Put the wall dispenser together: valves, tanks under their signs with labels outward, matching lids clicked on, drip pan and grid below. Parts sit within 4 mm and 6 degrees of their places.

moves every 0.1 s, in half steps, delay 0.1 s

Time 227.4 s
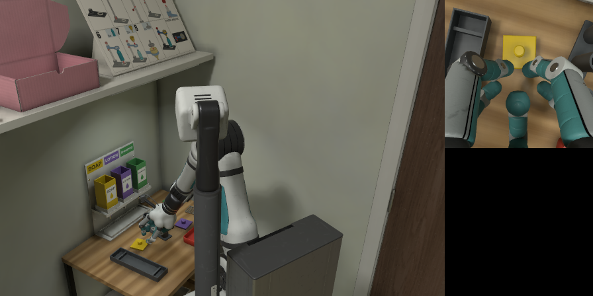C526 R436739558449585514582543537035t500475646i520494646m518525648r512483593l472491648e501610488

Ri508497500m497496499
hold
hold
hold
R483508504500502500500
R463518510
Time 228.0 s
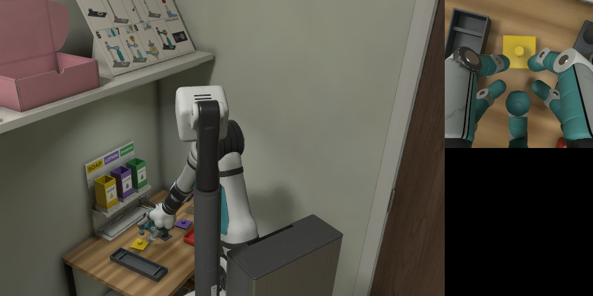C526 R436739558449585514582543537035t500469646i529491646m514520647r512483593l477492647e501610488

R454528514500504500500
R454530514
R467534509
R485534505502502500500
R496520501
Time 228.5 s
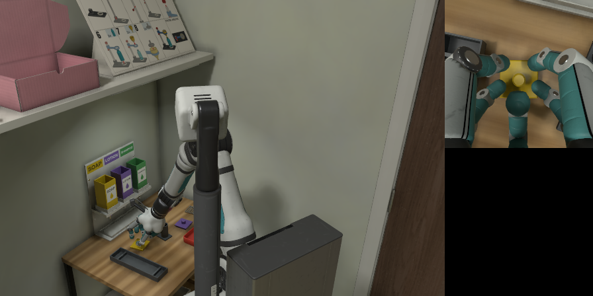C526 R425748561450585516583543535035t500469646i529490646m514520647r512483593l477492647e492616497

hold
Rl499501500
Rl498502500
Rm494494500l508505500
hold
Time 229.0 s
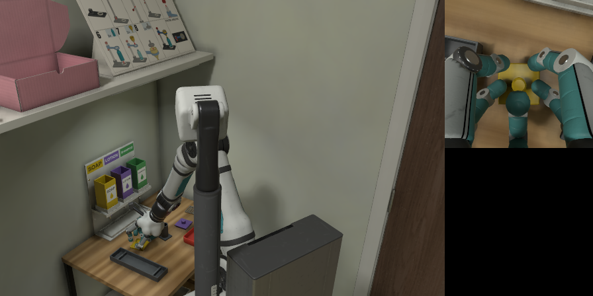C526 R425749561450585517583543535034t500469646i529490646m514519646r512483593l478492646e492617498

Rm495496500l506504500
Rm497497500
hold
Rl500502500
Rm498500500
hold
Rm499500500
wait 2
R502472500
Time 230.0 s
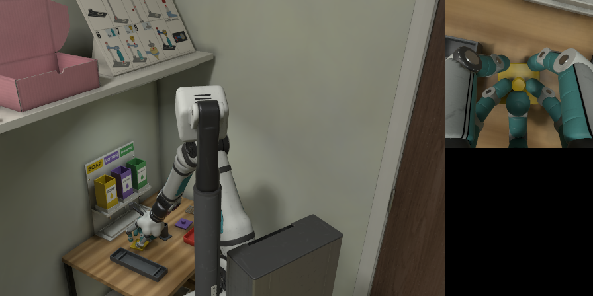C526 R425749561450585517583543535029t500469646i529490646m510514647r512483593l484495647e492617498

R502442500
R498412502500502500500m498498499
R491396504500506500500m497497499
R486388507500510500500m496496499
R483388511500512500500l502500499
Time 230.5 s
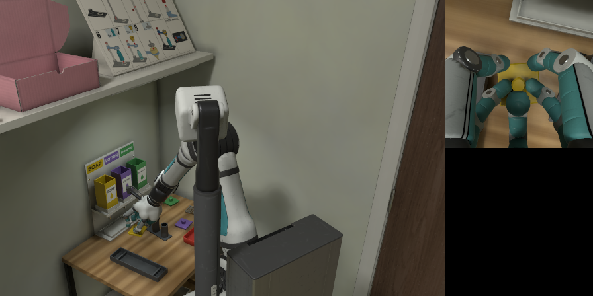C526 R422726562450585519585543532029t500469646i529490646m509513648r512483593l483496648e499610485

R479390514498512500500m496496499
R473392519498512500500m496497499l503501499
R464396523500514500500
R457400525500514502500
R450406530500512502500
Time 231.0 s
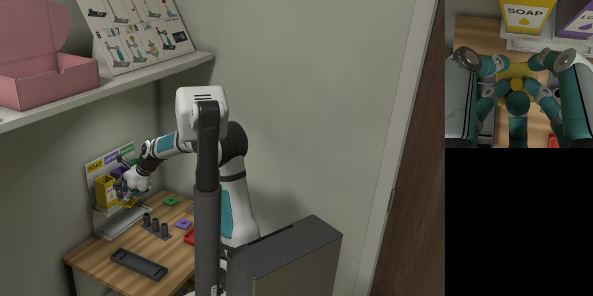C526 R414698568453585524588543521028t500469646i529490646m508512649r512483593l482495648e502607478

R450416532500512500500
R457434527500508500500
R471454518500506502500
R488474510
R498490502
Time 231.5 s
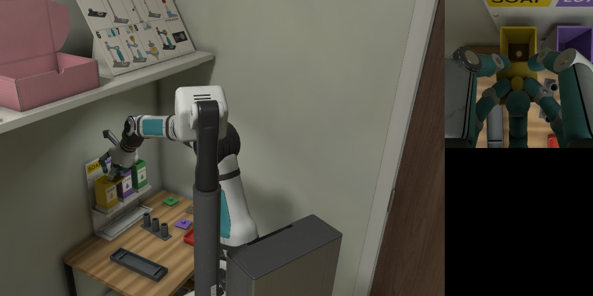C526 R404683574455585527589543514028t500469646i529490646m508512649r512483593l482495648e498609482

R502496500502500500500
R502498498
hold
R500498500
R485498511500504500500
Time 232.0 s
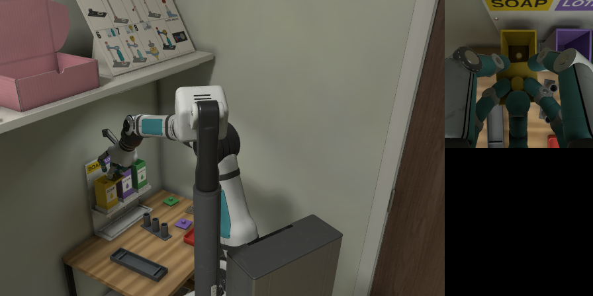C526 R403682574455585528589543515028t500469646i529490646m508512649r512483593l482495648e498609482

R466498523500508502500
R455500529500512502500
R456502531502512500500
R471508520502508500500
R488516508
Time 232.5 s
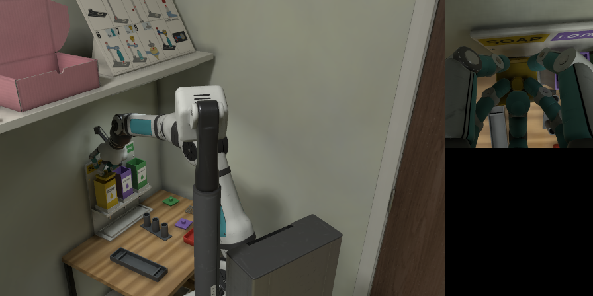C526 R393683581457585531590543507028t500469646i529490646m508512649r512483593l482495648e491613488

R500520502
R504524499
R507526497
R509528496
R510534494
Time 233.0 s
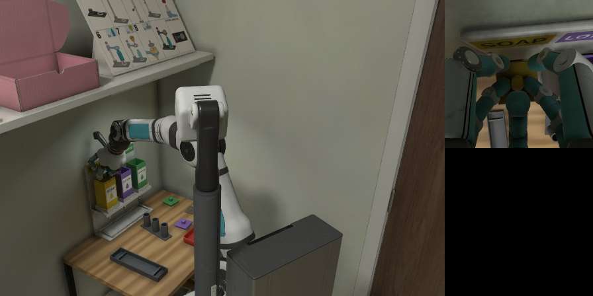C526 R393688581457584532590544507027t500469646i529490646m509510648r512483593l484493648e489614489

R509540496m494502500l500506500
R507538497m493503500l500507500
R502532500
R497518503
R492502507
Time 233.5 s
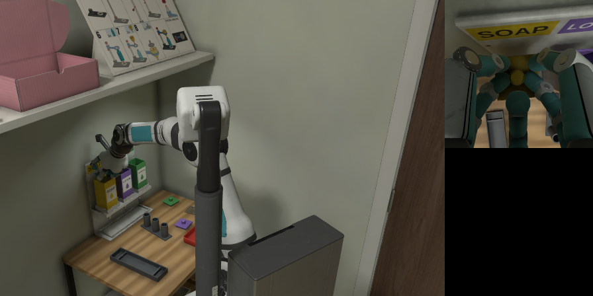C526 R394690580456583533589545507027t500469646i529490646m513504647r512483593l488487646e490613488

R490492508
R492486507
R497488503m495500499l503504499
Rm497497498l504501498
Rl505500498
